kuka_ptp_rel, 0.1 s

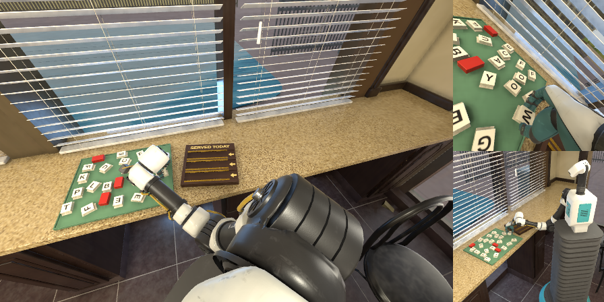R joints 19 1 90 -18 -78 31, 534 -294 59, 0 0 -100, 84 -54 0, 29, tips 15 26 124, 24 69 125, 7 70 125, -10 40 59, -21 40 53. Torso joints 442. Base. Head -56 46. Camera 38 -69 677, 39 -58 -72, -83 -56 0

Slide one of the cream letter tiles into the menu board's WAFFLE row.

PTP_REL {A1 -2.35, A2 5.23, A3 3.08, A4 7.46, A5 0.22, A6 -3.01}
GRIP(14.3)
